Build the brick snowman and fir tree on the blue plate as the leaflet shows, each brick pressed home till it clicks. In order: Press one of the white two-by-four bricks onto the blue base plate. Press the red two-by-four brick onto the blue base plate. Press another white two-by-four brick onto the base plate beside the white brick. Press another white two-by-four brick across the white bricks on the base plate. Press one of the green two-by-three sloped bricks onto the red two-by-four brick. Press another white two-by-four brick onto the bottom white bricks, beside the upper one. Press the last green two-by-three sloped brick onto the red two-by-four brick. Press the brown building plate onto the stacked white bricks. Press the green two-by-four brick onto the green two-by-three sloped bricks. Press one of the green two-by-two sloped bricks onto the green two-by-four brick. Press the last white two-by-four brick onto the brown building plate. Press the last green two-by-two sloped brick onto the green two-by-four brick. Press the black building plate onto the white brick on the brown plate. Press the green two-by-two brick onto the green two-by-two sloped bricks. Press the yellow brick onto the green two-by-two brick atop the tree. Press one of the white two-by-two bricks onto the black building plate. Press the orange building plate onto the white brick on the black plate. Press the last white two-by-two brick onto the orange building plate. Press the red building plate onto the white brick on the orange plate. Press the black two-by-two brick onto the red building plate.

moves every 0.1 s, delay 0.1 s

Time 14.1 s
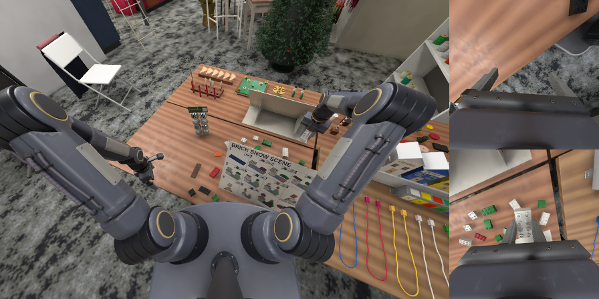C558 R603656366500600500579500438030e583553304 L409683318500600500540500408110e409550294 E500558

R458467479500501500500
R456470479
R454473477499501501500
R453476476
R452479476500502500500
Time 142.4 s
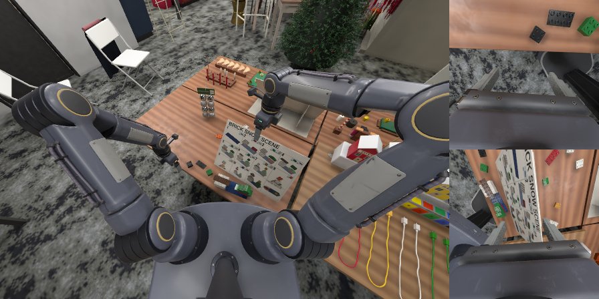C558 R540624349500600500564500577078e577538284 L429684338500600500581500441107e414556305 E500558

R544507531500506500500
R546514523500506500500
R548521515501506500500
R548526509501506500500
R546530503501506499500
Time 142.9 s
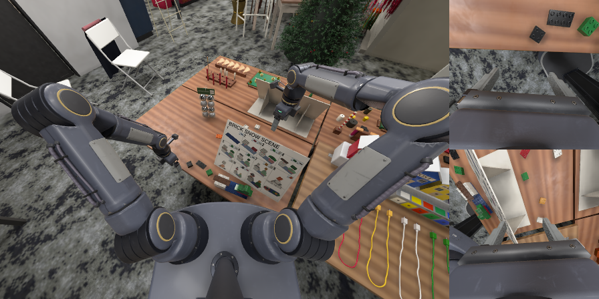C558 R562631362499600500572501569078e581544291 L429684338500600500581500441107e413556304 E500558

R545533499500506499500
R543536495500506500500
R540537492501506500500e518513504
R537540490501506500500
R534542489500506500500
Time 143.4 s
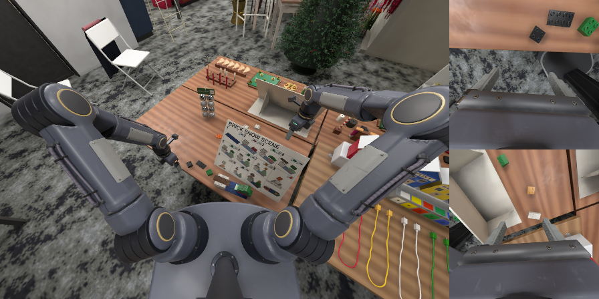C558 R585649361500600500579500561078e589549293 L429684338500600500581500441107e413556304 E500558

R531544488500506500500
R529546488500506499500
R525547488500506499500
R521548489501506500500
R517551490501506500500
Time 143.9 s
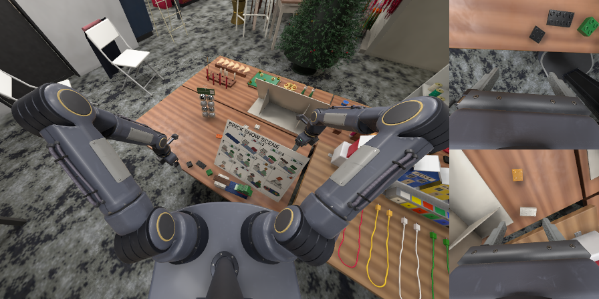C558 R599673356500600499585500553078e597558298 L428684338500600500581500441107e413556304 E500558

R513551492500506500500
R509546495500505499500
R505538496500505499500
R502526498501504500500
R500516499501504500500
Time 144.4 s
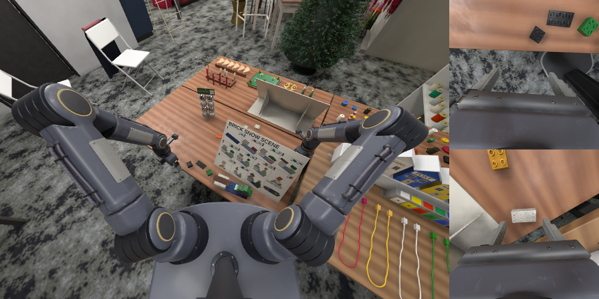C558 R605696353500600500590500544078e601572307 L428684338500600500581500441107e413556304 E500558

R500506499
R499501499
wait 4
R499499500
hold
hold
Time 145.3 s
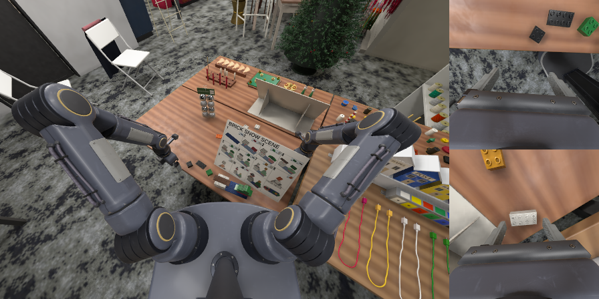C558 R605699353500600500591500542078e602575309 L428684338500600500581500441107e413556304 E500558

R499499499
hold
R500500499
R500507499
R500515499500499500500
R499518499
R500515499500499500460
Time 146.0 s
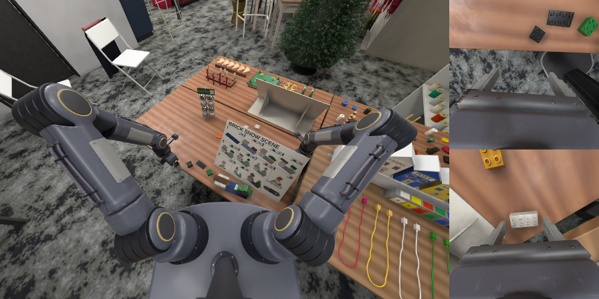C558 R604702353500600500591500542078e602578310 L428684338500600500581500441107e413556304 E500558

R500509499500500500460
R500504499500500500460
hold
R500499499500500500460
R500499499500500500460
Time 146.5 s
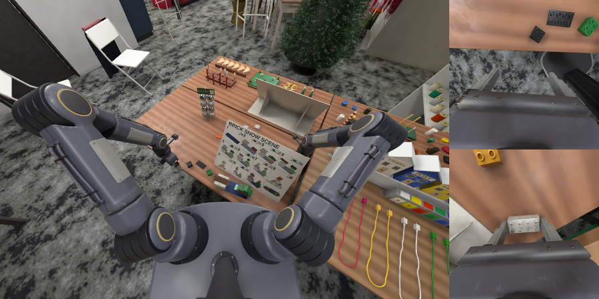C558 R604707353500600500590500543063e602581312 L428684338500600500581500441107e413556304 E500558

R500499499500500500490
R499499499500500500490
R499499499500500500490
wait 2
R500493500
R499486500
R495478501500501499500
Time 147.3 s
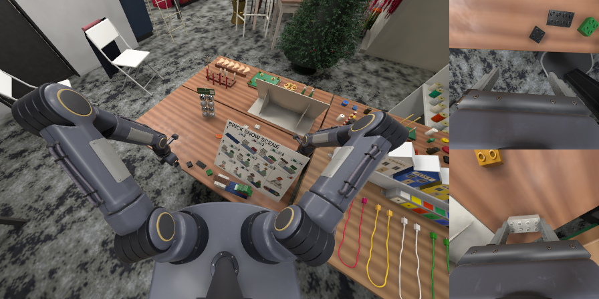C558 R604705353500600500590500543062e602581311 L428684338500600500581500441107e413556304 E500558

R491473503499501499500
R486463505499501499500
R483456505498502500500
R481452505498503500500
R480451505499504500500
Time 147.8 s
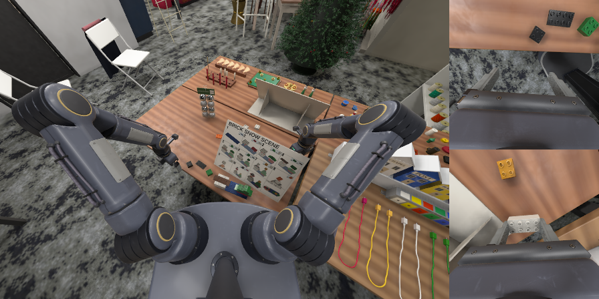C558 R599688355501600498592500540062e597569308 L428684338500600500581500441107e413556304 E500558

R480453503500505500500e488473485
R481452503500505500500e489475483
R481453502500505500500
R480452501500506500500
R479452500500506500500
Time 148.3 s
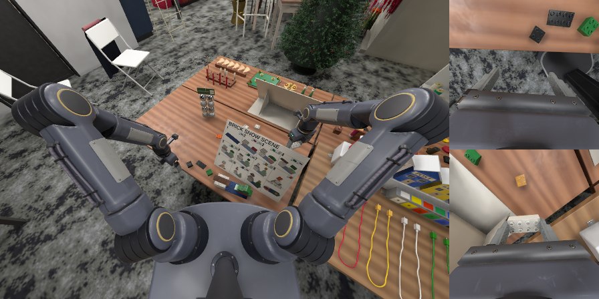C558 R589664357501600498595500532062e590555300 L428684338500600500581500441107e413556304 E500558

R478452499500507501500
R476454497501507501500
R476458494501507500500
R473463491501507500500
R472469489500507500500
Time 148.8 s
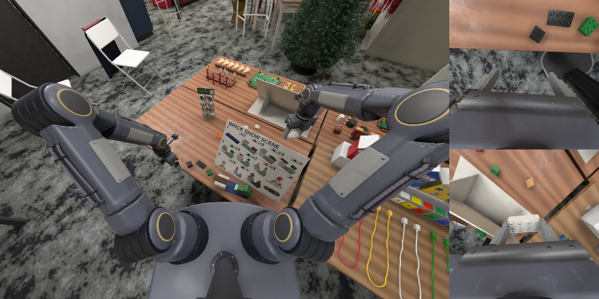C558 R577641356501600499598500520062e584544289 L429684338500600500581500441107e413556304 E500558

R470476486501507501500
R469483484501506501500
R467490482501506500500
R467496481500506500500
R467502480500507500500
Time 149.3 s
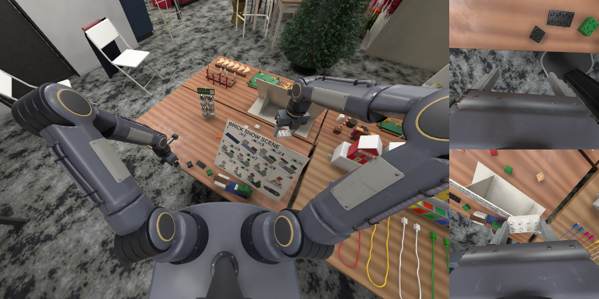C558 R561631348500600501600500509062e579538281 L429684338500600500581500441107e413556305 E500558

R468507481500507501500
R468512482501506501500
R470517484500506500500
R471522485500507500500
R472525486500507500500
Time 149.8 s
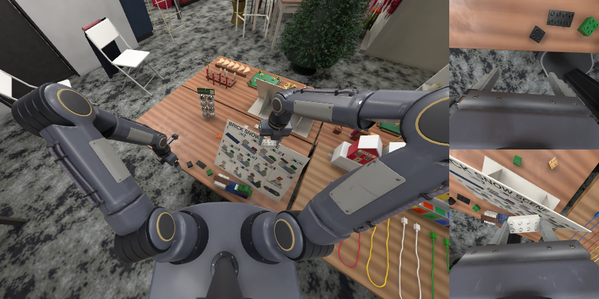C558 R545637340500600501600500497062e576536280 L429684338500600500581500441107e413556305 E500558

R472528486500507501500
R472531487500507500500
R470534487500508500500
R467535487500508500500
R465536486500509501500
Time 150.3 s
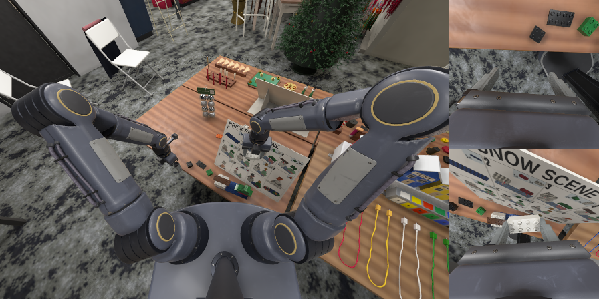C558 R530653333501600500599499483062e568538290 L429684338500600500581500441107e414556304 E500558

R464537486500509501500
R463539486500508501500e459517532
R462539486500508500500e453520529
R462540486500508500500
R463539486500507500500
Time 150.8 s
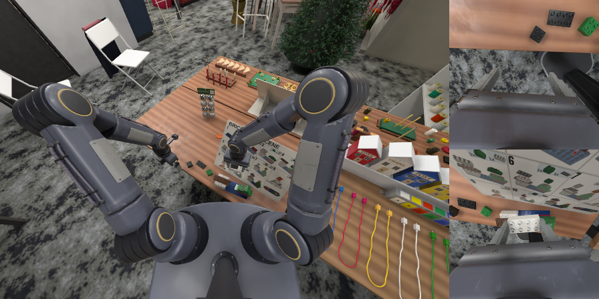C558 R511673326501600500595499469062e548546306 L429684338500600500581500441107e414556304 E500558

R467534487500505501500
R472528489501504501500
R480519492501503501500
R487511495500502500500
R494505497
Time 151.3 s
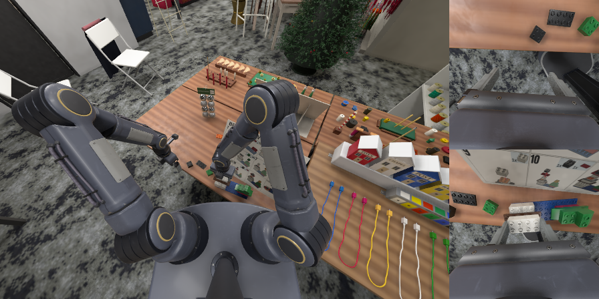C558 R497688321500600500592500461062e524556311 L429684338500600500581500441107e414556304 E500558

R498503499
R501501499
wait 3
R501499499
R502499499
hold
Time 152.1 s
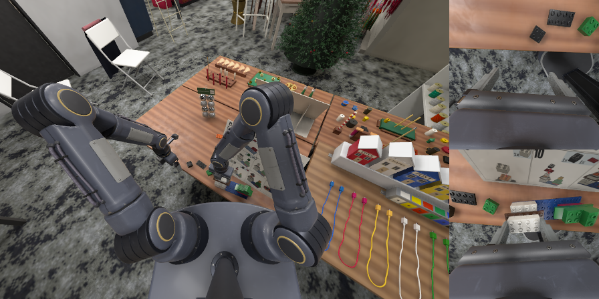C558 R495690321500600500592500461062e522558311 L429684338500600500581500441107e414556304 E500558

hold
hold
R501504499
R501508499
R501508499
R500505499
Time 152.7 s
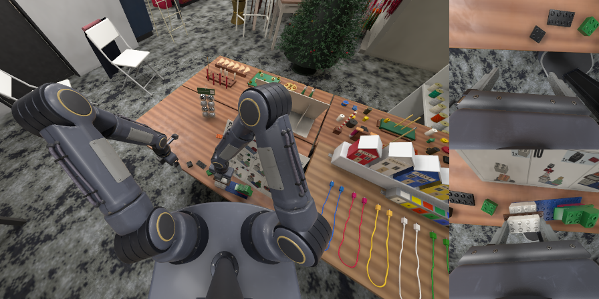C558 R496691321500600500592499461062e521559312 L429684338500600500581500441107e414556304 E500558

R501505499
R501506499
R501506499
R501508499
R501511499
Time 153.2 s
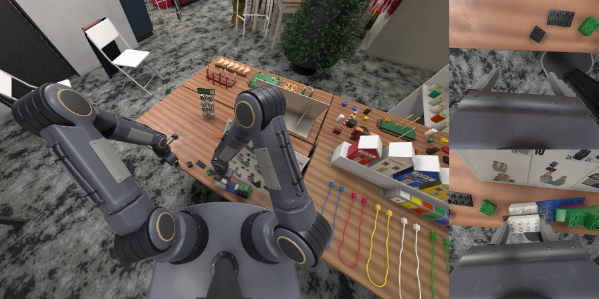C558 R496694321500600500592500461062e519561313 L429684338500600500581500441107e414556305 E500558

R501511499
R501511499
hold
hold
hold
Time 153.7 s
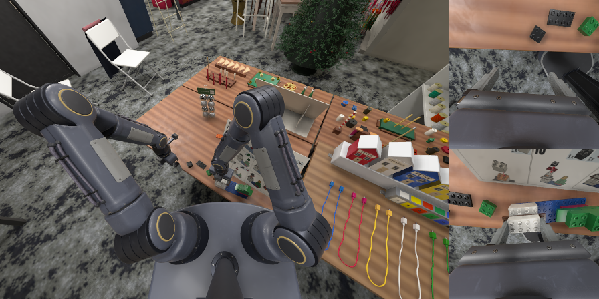C558 R495694321500600500592500461062e519561313 L429684338500600500581500441107e414556305 E500558

R501505499
R501501499500501500512
R501499499
R501499499500500500500
hold
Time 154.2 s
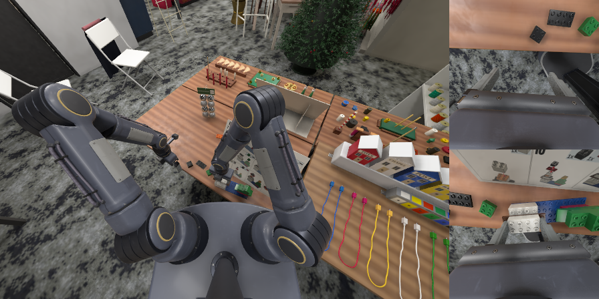C558 R496694321500600500592500461072e519561312 L429684338500600500581500441107e414556304 E500558

hold
hold
R501490499
R502479500500500500472
R508472508
R515470517
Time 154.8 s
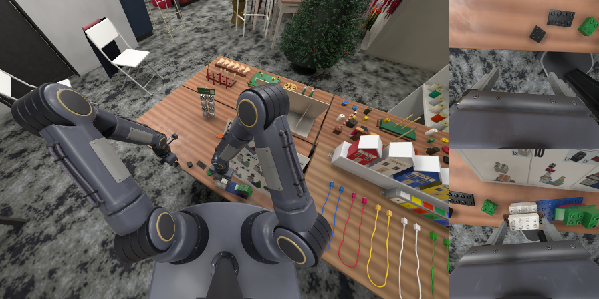C558 R496690321500600500592500461074e521558311 L429684338500600500581500441107e414556304 E500558

R520466524499501501500
R523460528e554485498
R525457530498501501500
R525458531
R524458531497501501500
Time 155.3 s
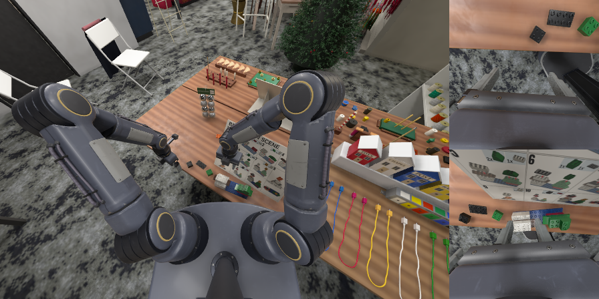C558 R505672333499600498592500460046e545549310 L429684338500600500581500441107e414556304 E500558

R523459530496501501500
R522460528496502501500
R519463525497502501500
R517464523497502502500
R516466523497503502500
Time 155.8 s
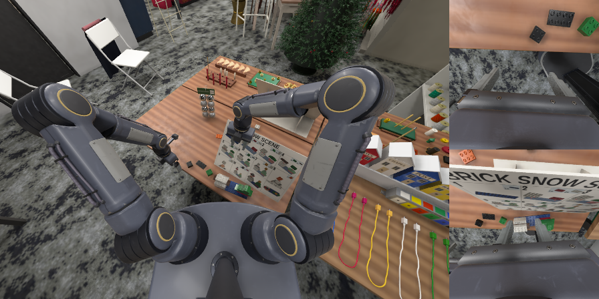C558 R516651348497600493591500458046e560546305 L429684338500600500581500441107e414556304 E500558

R517470523497504502500
R517473524497504501500
R517479525497504501500
R517484527497504502500
R519493528496504502500
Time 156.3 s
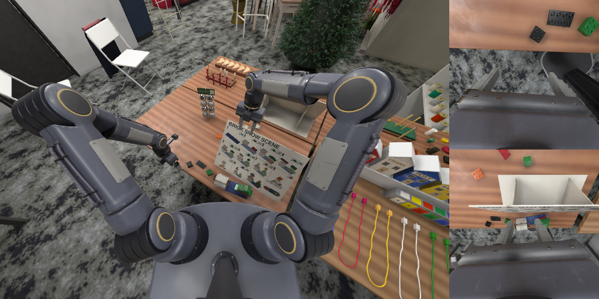C558 R525636361493599487588500453046e564547305 L429684338500600500581500441107e414556304 E500558

R520504527496504502500
R518518523495502503500
R515529519495501503500
R513539514495499503500
R512545511496498503500
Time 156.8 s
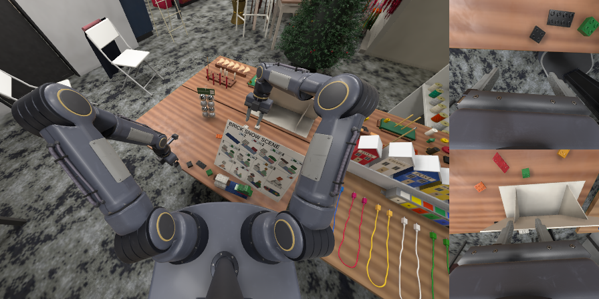C558 R533641374488597479586500448046e565558316 L429684338500600500581500441107e414556304 E500558

R511549508496498503500
R509551507496498503500e505540523
R509551505496497502500
R508548504497497502500
R507543503499498501500
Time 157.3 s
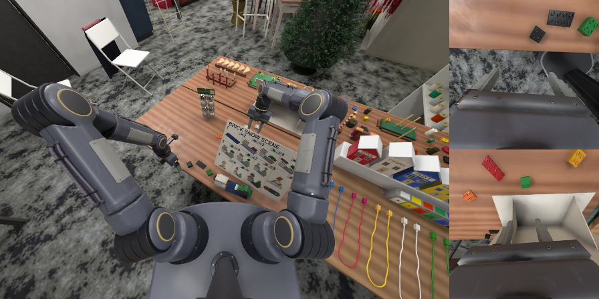C558 R539666379484594471588500452046e567577328 L429684337500600500581500441107e414556304 E500558

R506542503500498500500
R506542502502498499500
R506540502504499498500
R506536501505500498500
R505531501505500497500
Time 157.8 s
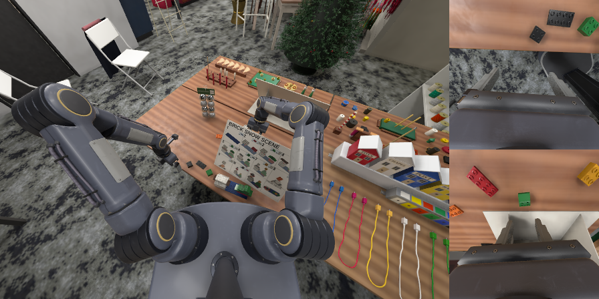C558 R542688381485594471589500455046e566591333 L429684337500600500581500441107e414556304 E500558

R503521500504499498500
R501513500504499498500
R502506500
hold
hold
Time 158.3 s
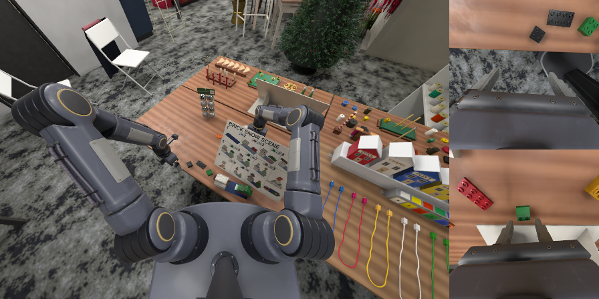C558 R543699381489597477590500456046e566595334 L429684337500600500581500441107e414556304 E500558

hold
R500507499
R500515499
R500519498
R500515499500500500460
R500509499500500500460
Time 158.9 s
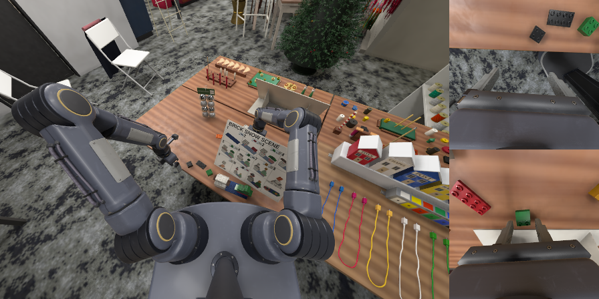C558 R543704381489597477590500455046e565598335 L429684337500600500581500441107e414556304 E500558

R500504499500500500460
hold
hold
R500499500501500500468
hold
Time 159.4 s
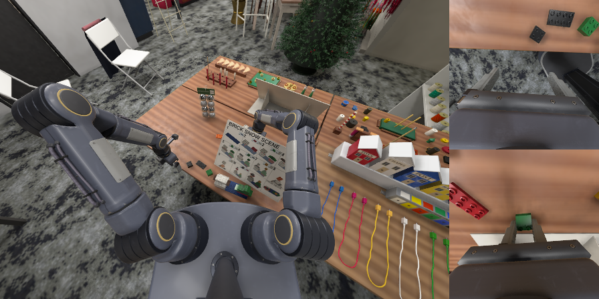C558 R543707381489597477590500455030e565601335 L429684337500600500581500441107e414556304 E500558

R500499499
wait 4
R500499499
R499499499
hold
hold
hold
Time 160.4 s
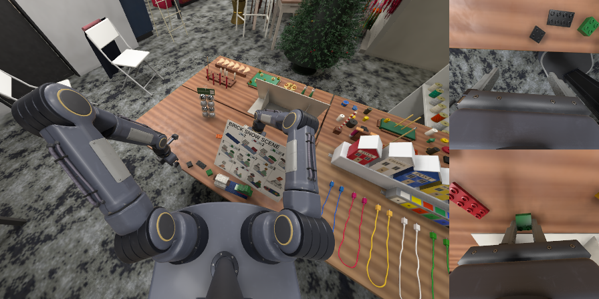C558 R543706381489597477590500455030e565600335 L429684337500600500581500441107e414556304 E500558

R500493499
R501486499500499501500
R502478499499497501500
R503472499499494500500
R503465499499492500500
R504461498498490501500e504481494
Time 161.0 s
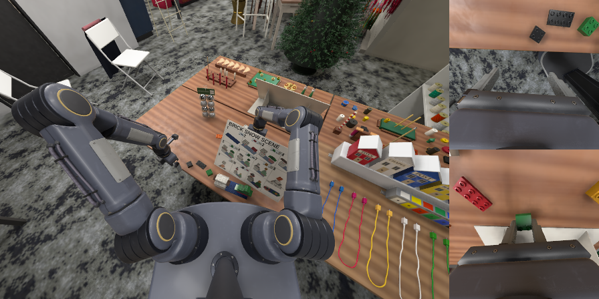C558 R544699381489596476591500459030e566595334 L429684337500600500581500441107e413556304 E500558

R504459496498489501500e505481494
R504460495499489500500
R503459495499488500500
R502458494499488500500
R502456494499489500500
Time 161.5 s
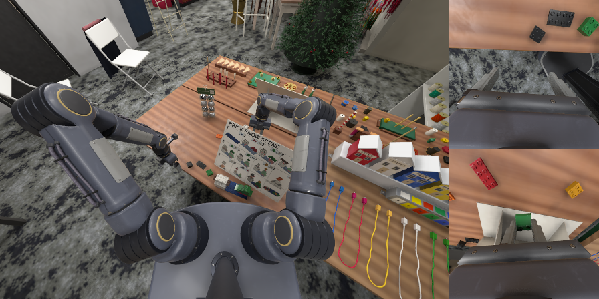C558 R545678380494596472597500478030e567583330 L429684337500600500581500441107e413556304 E500558

R502453493499489500500
R502450492499488500500
R501447490500487500500
R499446487500487500500
R496451484500488500500
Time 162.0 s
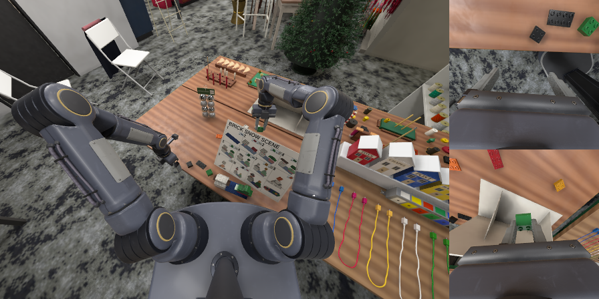C558 R546654377500596471600500499030e567569323 L429684337500600500581500441107e414556304 E500558

R494457479500488500500
R492465474500488500500
R490476471500489500500
R487485468500489500500
R486493466500489500500e505484482
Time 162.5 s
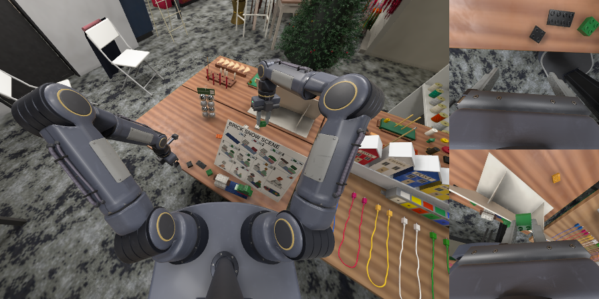C558 R543634366506596472598500520030e568555312 L429684338500600500581500441107e414556304 E500558

R486500466501489500500
R486507466501489501500
R486512467500489501500
R487518468500489500500
R488523468500488500500
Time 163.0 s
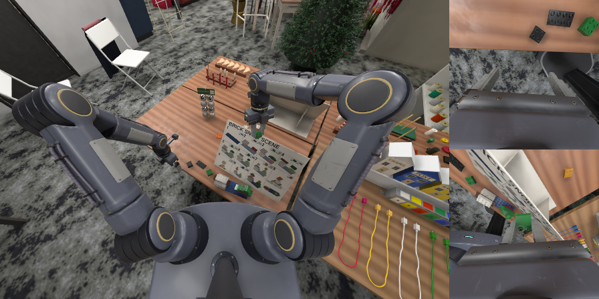C558 R535635349511596475592500539030e569547304 L429684338500600500581500441107e414556305 E500558

R489530467501486501500
R490534466501484501500
R490538465500483500500
R489540464500482500500
R489540465500482501500
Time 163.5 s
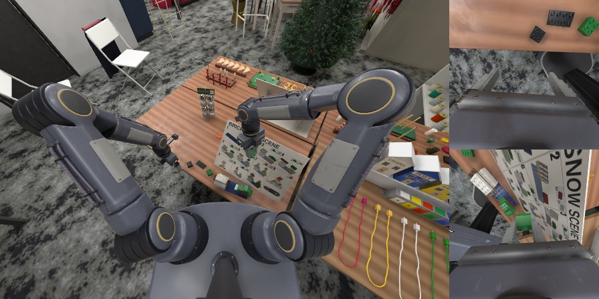C558 R530651332517596479579500562030e567547304 L429684338500600500581500441107e414556305 E500558

R489540465500481501500
R490540467500481500500
R490539469500481500500e475517522
R492534475500483501500e476518520
R494530479500485501500e476516517
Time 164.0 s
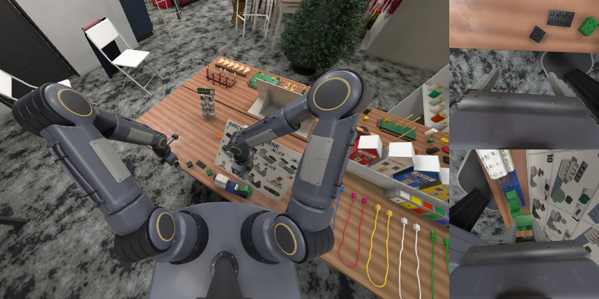C558 R524672316522596486554500584030e557553313 L429684338500600500581500441107e414556305 E500558

R497521487501490501500e481512511
R498514491501494500500
R499507496500497500500
R500503498
hold
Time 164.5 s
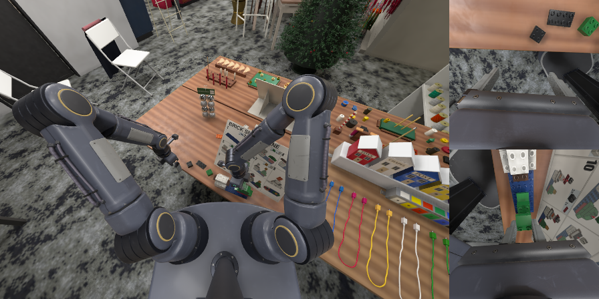C558 R522683309524597490539500592030e548559318 L429684338500600500581500441107e414556305 E500558

hold
R500504500
R499510500
R500513500
R501513499
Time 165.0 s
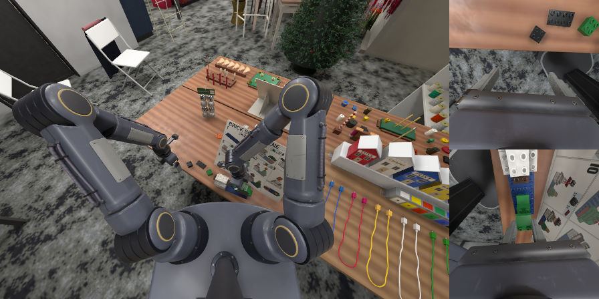C558 R522686309524597489539500592030e547560320 L429684338500600500581500441107e414556305 E500558

R502509499
R501506499
R501505499
R501506499
R501505499
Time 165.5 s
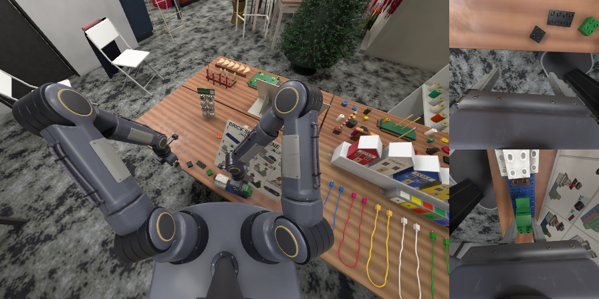C558 R522690309524597490539500592030e544563322 L429684338500600500581500441107e414556305 E500558

R501505499
R501507499
R501506499
R501506499
hold
hold
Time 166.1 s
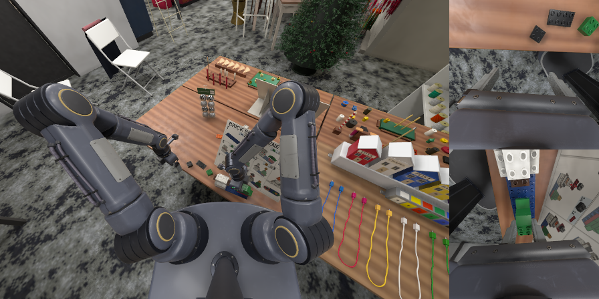C558 R522691310524596490539500592030e543565323 L429684338500600500581500441107e414556305 E500558

R501503499
R501500499500500501512
hold
hold
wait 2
R500499499
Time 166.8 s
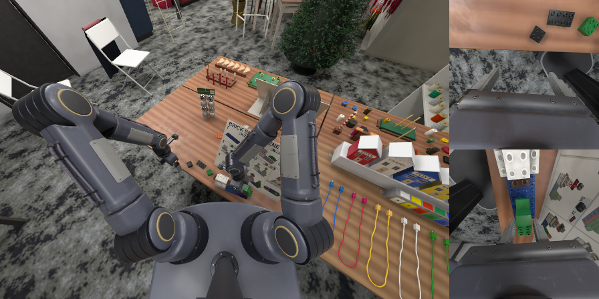C558 R523691309524597490539500592042e543564322 L429684338500600500581500441107e414556305 E500558

hold
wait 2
R501489499 L501497499500500500472
R502479500 L502494500
R509472503501502501500 L504491500
R518469507501505501500 L507491501
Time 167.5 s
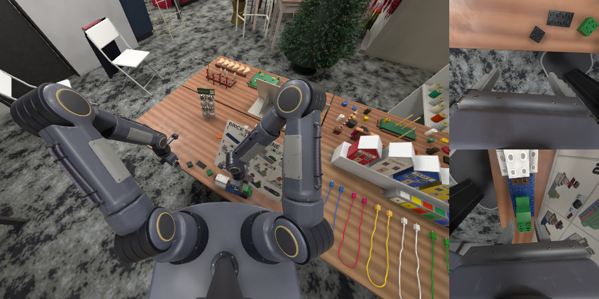C558 R523687309523597490539500592042e546561320 L429683338500600500581500441107e414555304 E500558

R526463512501507502500 L512491503
R531459516501507503500 L515492504
R533458516501507503500 L516495505
R533456517502507503500 L516497504
R531456517502507502500 L516499504
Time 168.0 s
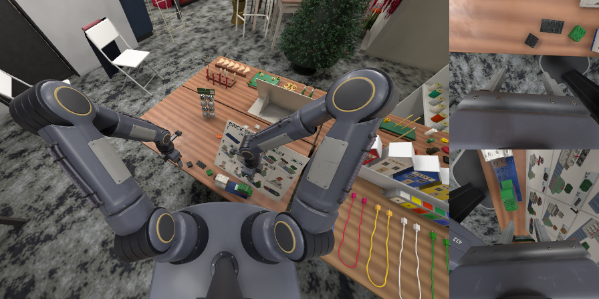C558 R535668316518598490549500587042e567547305 L434679340500600500581500441079e416553304 E500558

R531457517502506502500 L516499504
R529461517501505502500 L517501505
R528464516501505502500 L516502505
R526468516501505501500 L516503505
R525471517501504501500 L515503504
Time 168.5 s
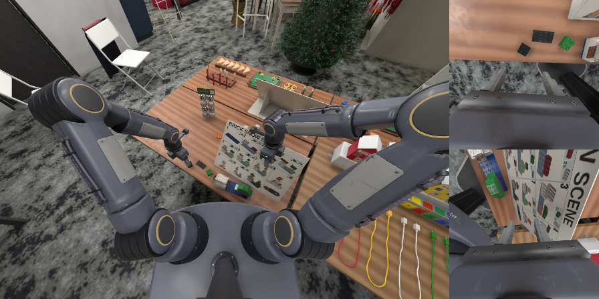C558 R550647325513599491557500582042e579539283 L442680343500600500581500441079e421554308 E500558

R526475518501504501500 L516504505
R526479519501504501500 L515505504
R528483520502505501500 L515506504
R529488522502505501500 L514506504
R532494524502505501500 L514507504
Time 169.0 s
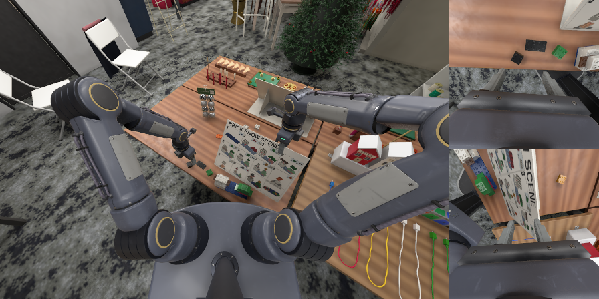C558 R563635335510599492564500577042e582537276 L450682345500600500581500441079e426556312 E500558

R532501524501505502500 L513508504
R532507523501505501500 L513510504
R531512521502505501500 L513510503
R530520519502505501500e513515517 L511511503
R530526516502505501500 L510511503
